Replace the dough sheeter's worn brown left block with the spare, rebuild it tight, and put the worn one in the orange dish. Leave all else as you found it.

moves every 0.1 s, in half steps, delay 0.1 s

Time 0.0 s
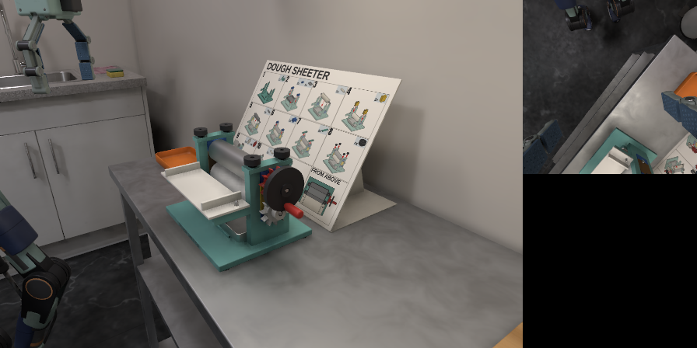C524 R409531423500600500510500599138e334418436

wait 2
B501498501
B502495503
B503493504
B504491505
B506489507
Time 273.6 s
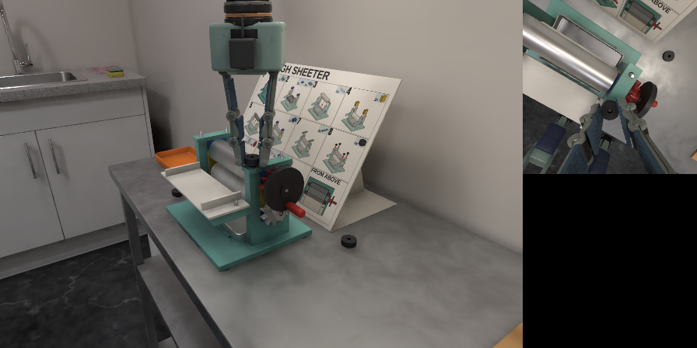C524 R498550380500600500598500481024e442424341

R500502500500500500500
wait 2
R500502500500498500512
R500502500500494500500
R500500500500474500500
R500498500500452500500
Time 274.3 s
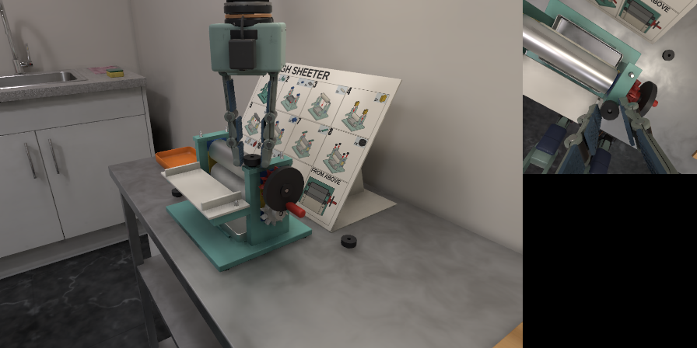C524 R498550380500600500598500482036e442424341

R502500499500424500500
R500500500500400500500
R500500500500390500500e516498480
R500500500500390500500
R500500500500392500500
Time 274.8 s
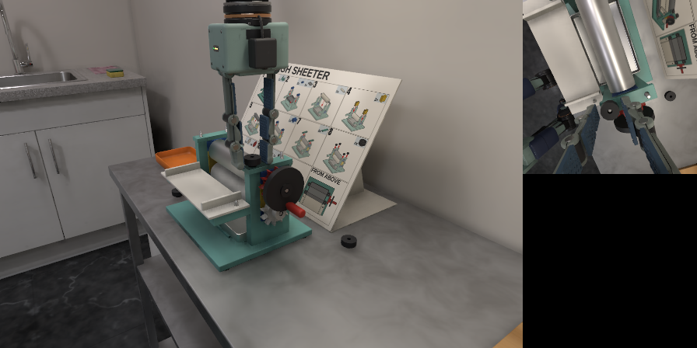C524 R497550380500600499583500555036e445424338

R500500500500390500500
R500500500500390500500
R500500500498390501500
R500500500498388501500
R500500500501390502500
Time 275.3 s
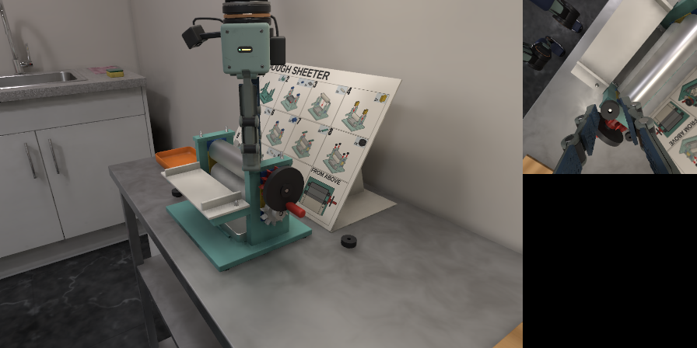C524 R498550380501600499495501600037e448424334

R499500498501392502500
R500500500500390500500
R500500500500388500500
R500500500500392500500
R500500500500390500500
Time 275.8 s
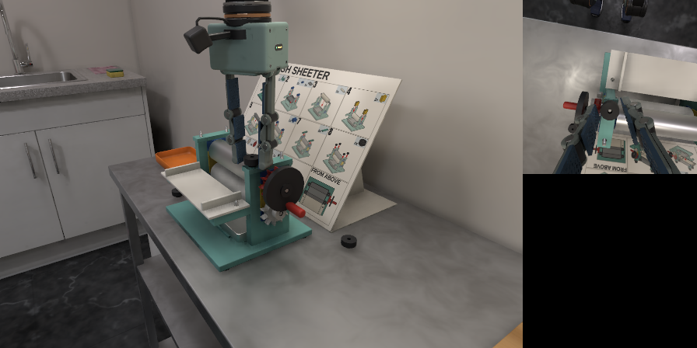C524 R498550380500600500411500546037e452425330

R500500500500390500500
R500500500500392500500
R500500500500392500500e522508478
R500500500500392500500
R502500499500392500500
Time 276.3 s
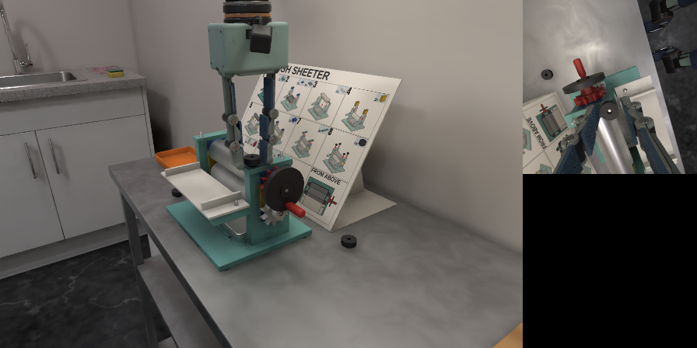C524 R498550380500600500422500437037e458426323

R500500500500390500500
R500500500500390500500
R500500500500392500500
R500500500500398500500
R500500500500438500500
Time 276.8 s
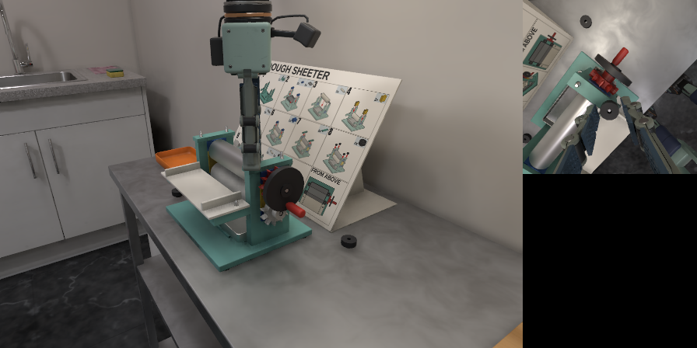C524 R497550380500600500506500400037e463428318

R500500500
R500500500500498500500
hold
R500500500500502500464
R500500500
R500500500500504500500
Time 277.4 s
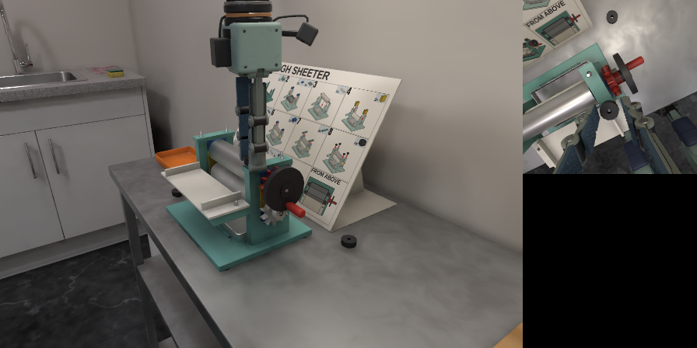C524 R498550380500600500533500405034e464429317

R500500500500526500500
R502500499500552500500
R502500499500578500500
R502500499500600500500
R500500500500610500500
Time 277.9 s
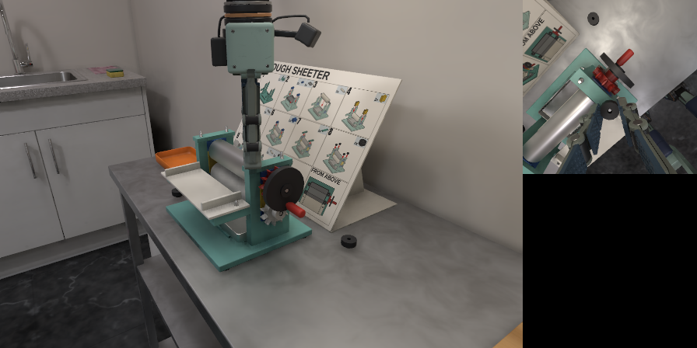C524 R498550380500600500486500401026e461428320

R500500500499610498500
R502500499499610498500
R502500499500610500500
R502500499500608500500
R502500499499608498500
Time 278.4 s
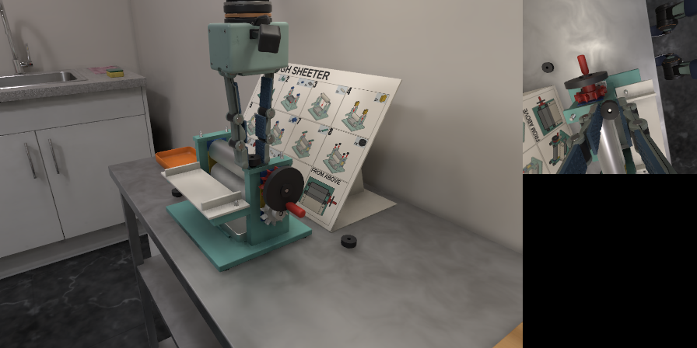C524 R498550380500600500411500454026e456426325

R500500500499608498500
R500500500500610500500
R500502500500610500500
R500502500499610498500
R500502500499612498500
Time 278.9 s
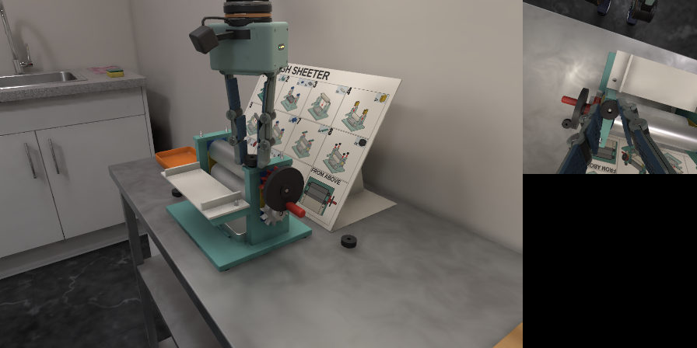C524 R498550380500600500421500561026e450425331

R500502500500610500500e492498509
R500502500500608500500
R500502500500610500500
R500502500500610500500
R500502500500610500500
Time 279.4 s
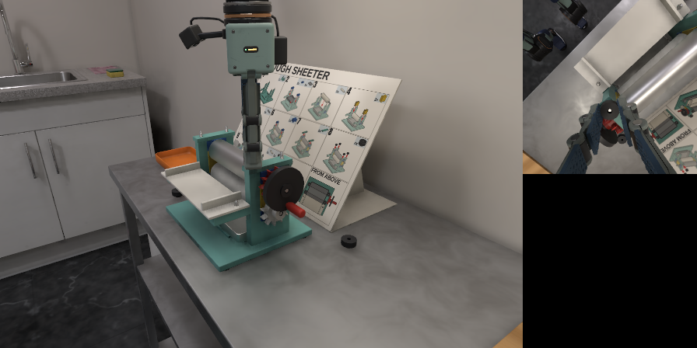C524 R498550380500600500503500600026e448424334

R500502500500610500500
R500502500500612500500
R500502500500610500500
R500502500500608500500
R500502500500596500500
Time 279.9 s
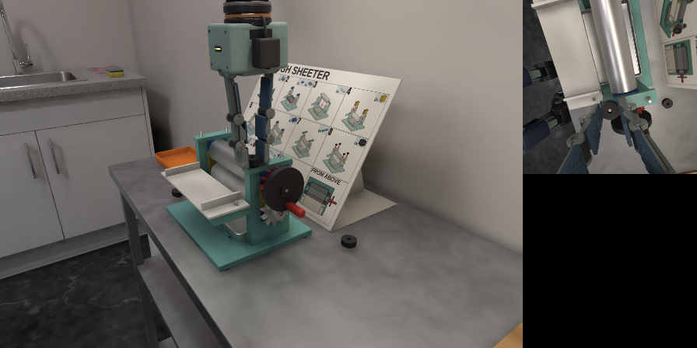C524 R498550380500600500592500539026e444424339

R500502500500580500500
R500502500500564500500
R500500500500548500500
R500500500500532500500
R500500500499520498500
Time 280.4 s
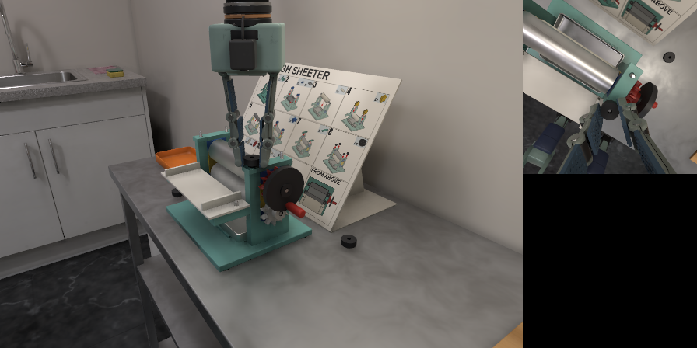C524 R498550380500600500598500481025e442424341

R500500500500514500500
hold
R500500500500504500500
hold
R500500500500502500512
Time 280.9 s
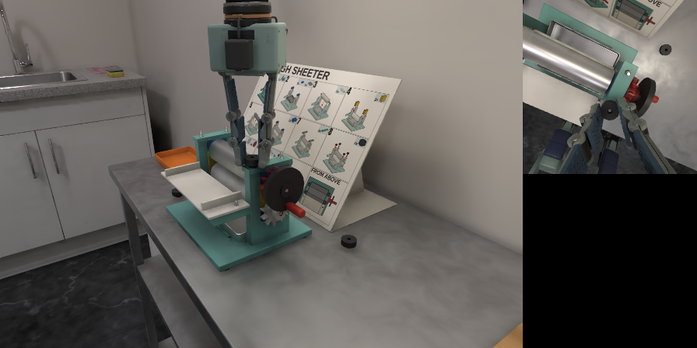C524 R497550380500600500596500472024e442424342

hold
hold
hold
R500498500
R500482500
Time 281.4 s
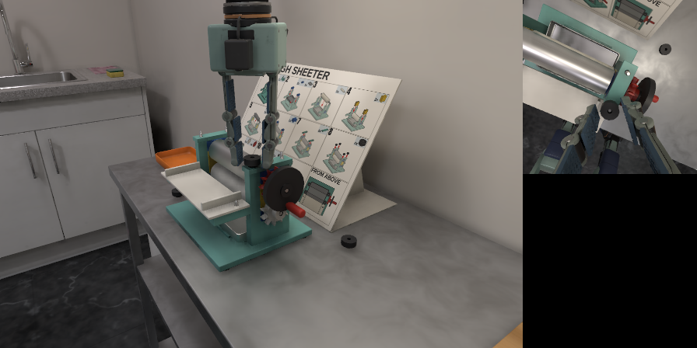C524 R497550380500600500596500471037e442424342

R503464501500498500500
R512456500500482500500
R523460501500462500500
R538472502498434501500
R550484504498412501500
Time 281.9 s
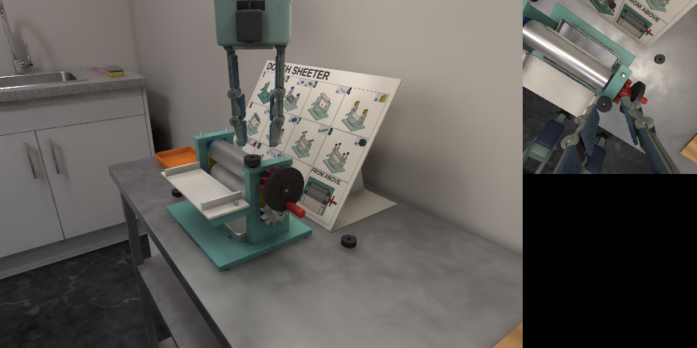C524 R501541380501600500600499492037e440423338

R558496504500404500500
R559502503500400500500
R557510503500398500500
R558516504500396500500
R555522504502400499500e554524495
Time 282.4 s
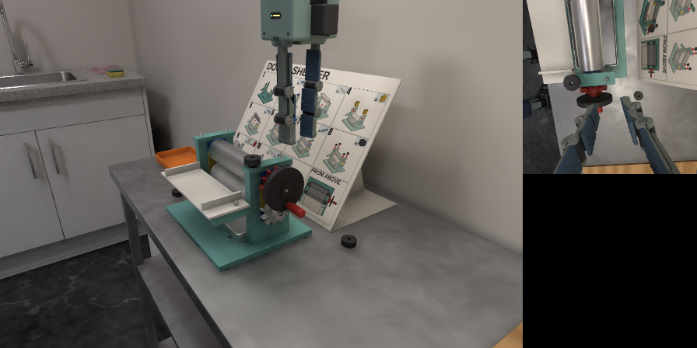C524 R517541380500600499566501575037e451427339

R552528503502398499500e556526489
R547534501502400499500
R543538503502398499500
R537542504500400500500
R533546502500400500500
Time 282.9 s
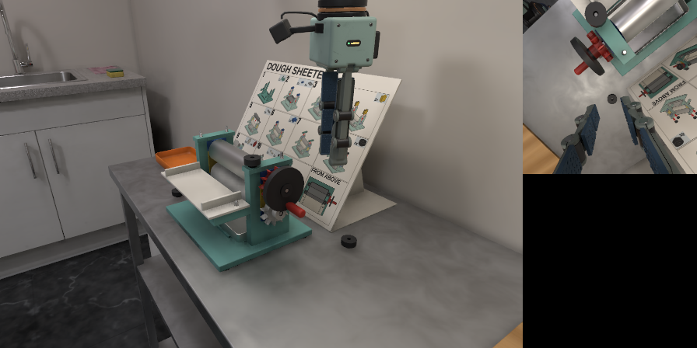C524 R530550381500600500475500597037e466435337

R529552502502400499500
R523554501502398499500
R517554502501400497500
R514556501501400497500
R512556500502402499500
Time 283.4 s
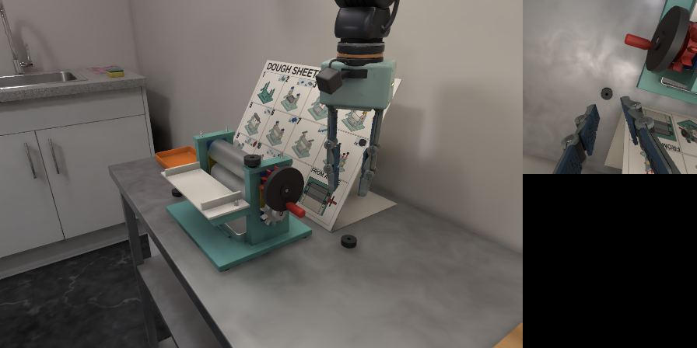C524 R536565381500600500406500535037e479445334

R509556500502402499500
R507554501502404499500
R504550503502416499500
R502544499499444498500
R499536498499472498500
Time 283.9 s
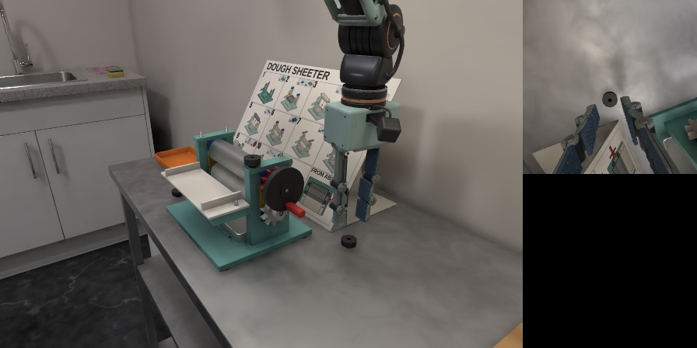C524 R538581381500600500413500450037e490458330

R500520500500490500500
R500506500
hold
hold
R500510500500516500500
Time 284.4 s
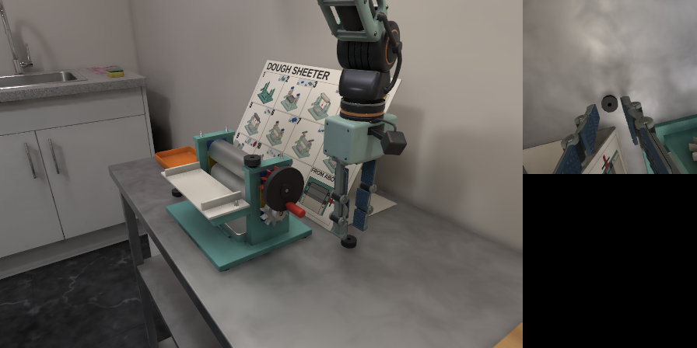C524 R538583381500600500416500446037e491459330

R500520500500530500500
R500528500500524500500
R500530500500510500500
R500520500
hold
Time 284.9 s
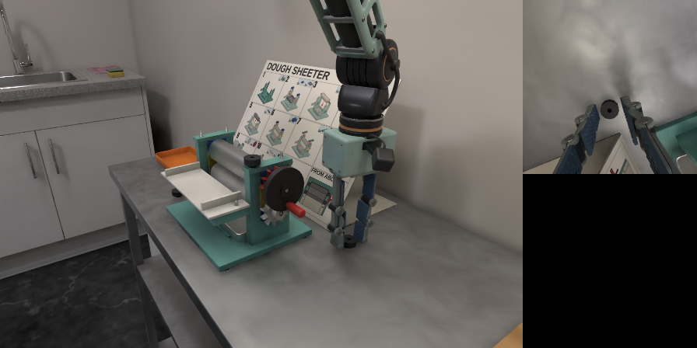C524 R538589381500600500408500460037e492462333

hold
R500500500502500499464
R500500500
hold
hold
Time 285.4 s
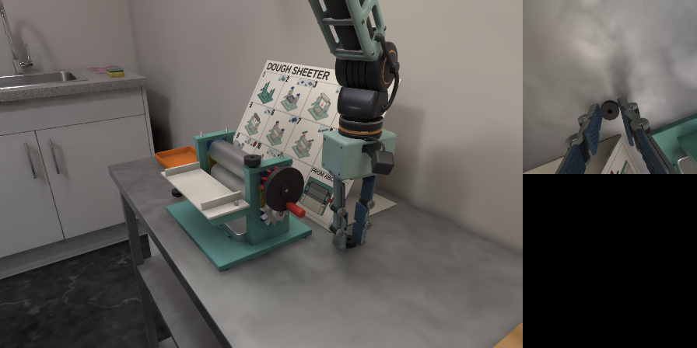C524 R538589381500600501408501460026e492462332

hold
hold
R500496500
R500480500
R500460500500492500500
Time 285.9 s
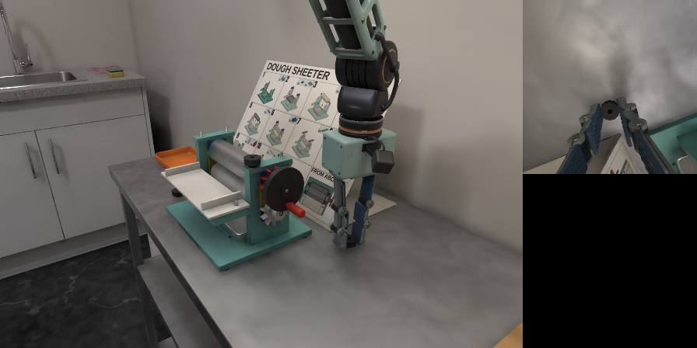C524 R538588381500600501408501460025e492461332

R496434500497466499500e488470475
R492414502497442499500e485462465
R488398502500428500500e478456462
R479398503499422503500
R467404507498422501500
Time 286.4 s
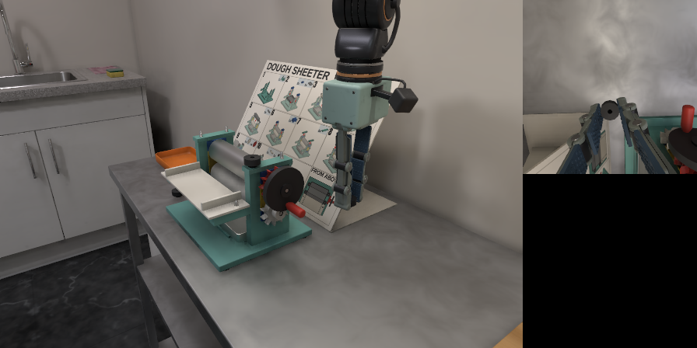C524 R535564381501600501442501418025e486450323

R455408509498422501500
R438420512498422501500
R425436514498424501500
R418458517498428501500
R421480515499436503500
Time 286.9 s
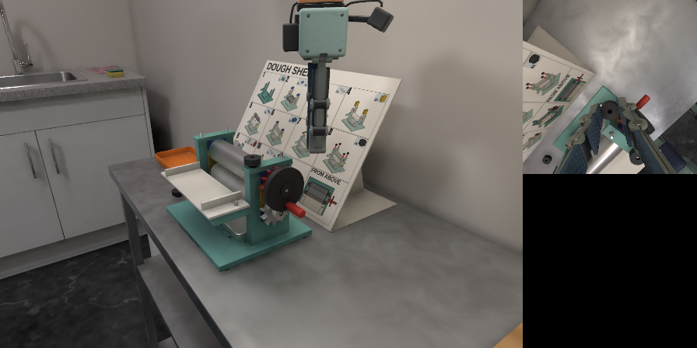C524 R520545385501600500504500400025e478440318

R442504512499458503500
R470518508499482503500
R487516505501494502500
hold
hold
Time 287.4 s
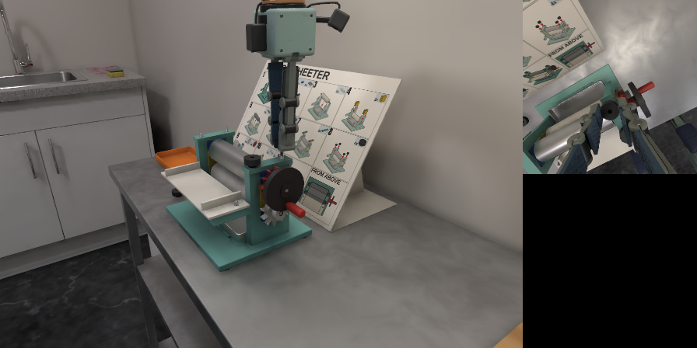C524 R510546388500600500531499405025e475437317

hold
R502504499
R500506500
R500508500
R500508500
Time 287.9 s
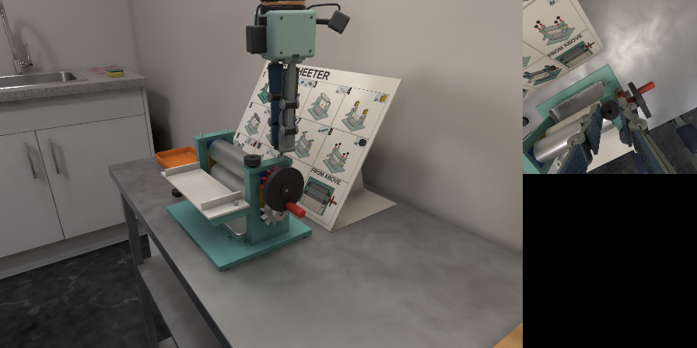C524 R510547387500600500531500405025e475437317

R500508500500498500500
R500508500
R500508500500500500500
R500508500
R500506500
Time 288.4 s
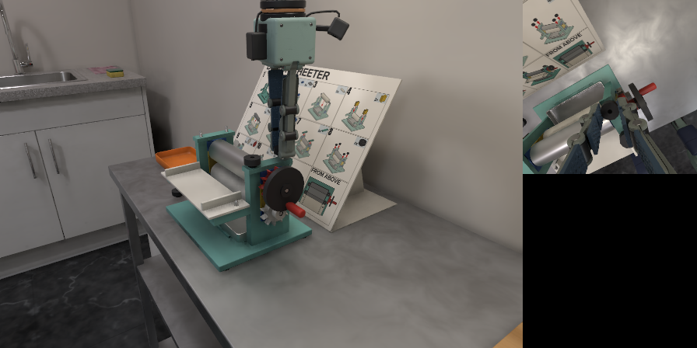C524 R510549388500600500531500405025e476438318

hold
hold
R500504500500524500500
R500504500500552500500
R500506500500580500500
R500506500500600500500
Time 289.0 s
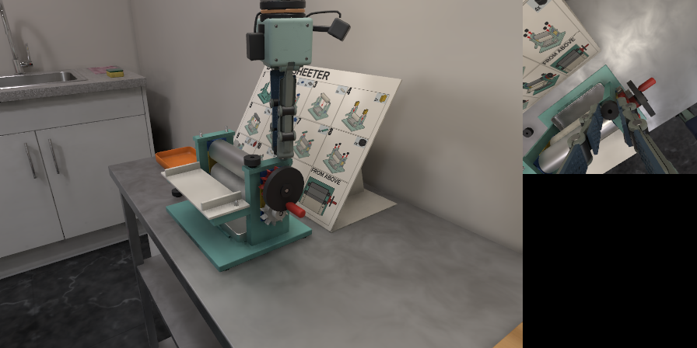C524 R510549387500600500513500401025e475437319

R500506500500608500500e481488522
R500506500500608500500
R500506500500612500500
R500506500500612500500
R500506500500610500500
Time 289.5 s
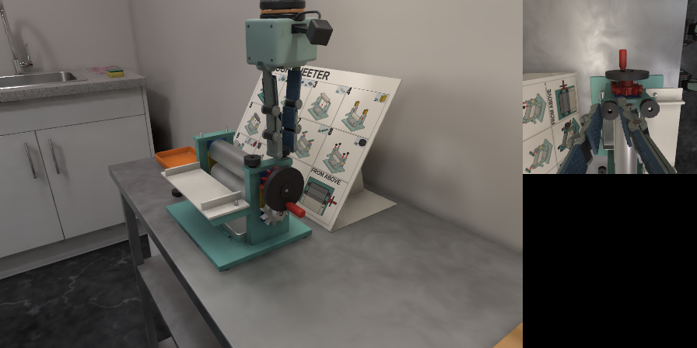C524 R510549387500600500418500443025e467433327

R501506502500610500500
R501506502500614500500
R501506502500612500500
R501504502500612500500
R501504502500614500500
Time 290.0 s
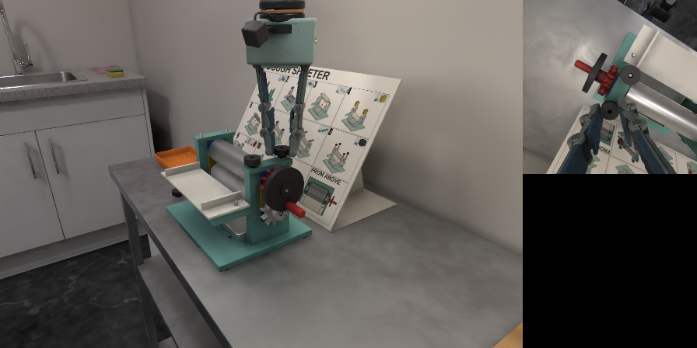C524 R509549387500600500410500543025e461430333

R503504501500610500500
R503504501500612500500
R503504501499612498500e486498517
R502504499499610498500
R502504499500610500500
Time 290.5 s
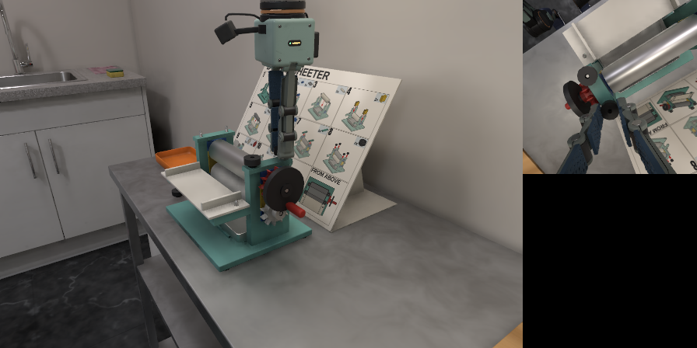C524 R509549388500600500482501598025e458430337

R502504499500612500500
R502504499499610498500
R502504499499612498500
R502504499500610500500
R502504499500612500500
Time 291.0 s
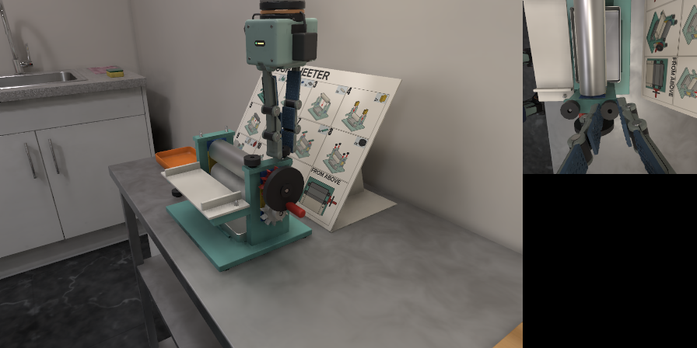C524 R509549388500600500582500557024e452430344

R502504499499612498500
R502504499499604498500
R502504499499564498500
R502504499500522500500
hold
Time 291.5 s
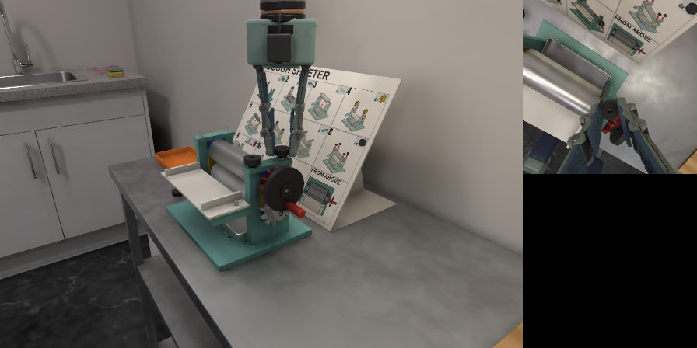C524 R509549388500600500598500481024e449430348

hold
R502504499499500498512
R502504499499496498500
R500502500500476500500
R500500500500452500500
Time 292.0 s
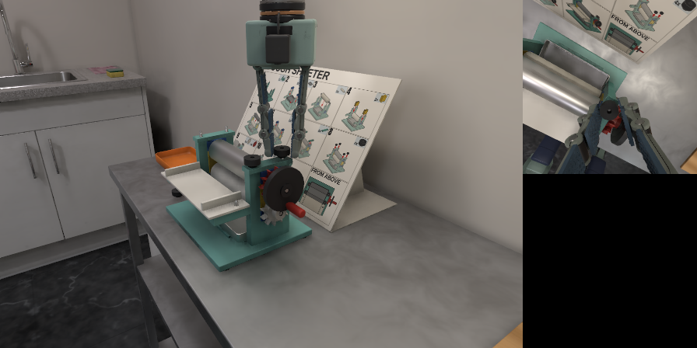C524 R510550388501600499598499481035e449430348

R500500500500422500500
R500500500498402501500
R500498500500394500500
R500500500501390502500
R500500500501388502500e523500476
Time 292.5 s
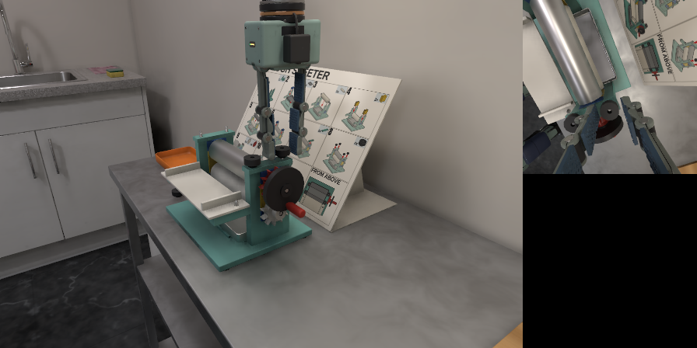C524 R510550388501600499585500553037e452429344

R503500501500390500500
R502500499500392500500
R498500501498392501500
R500500500500392500500
R500500500500392500500
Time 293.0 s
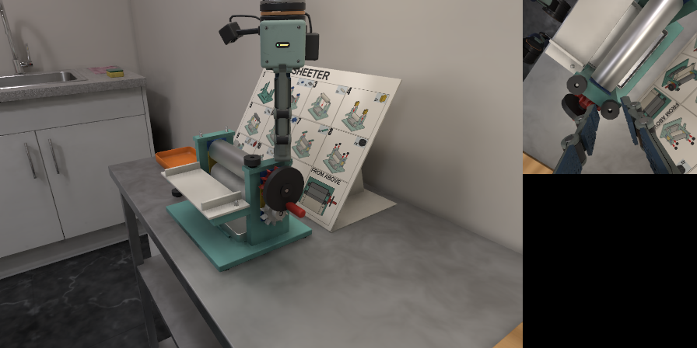C524 R510550388501600499486501599037e458430337

R499500498500388500500
R500500500498392501500
R500500500498390501500
R500500500501392502500e524508473
R500500500501390502500
